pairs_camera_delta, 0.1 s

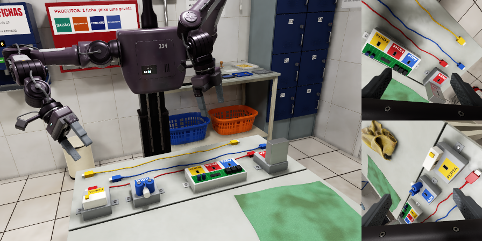R -290 84 721, 63 78 -3, -55 47 69, 103. L 110 -50 848, 25 88 40, 61 -46 65, 99. Base. Camera 520, -5 -92 -39

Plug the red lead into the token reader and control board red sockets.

R: position x=+8 y=+18 z=+12 rotation rx=-7.0 ry=-16.6 rz=+4.1 grip=-40 | L: position x=+15 y=+8 z=+5 rotation rx=-1.2 ry=-5.1 rz=-3.3 grip=-40 | base forward=+0 left=+0 turn_left=+0.0
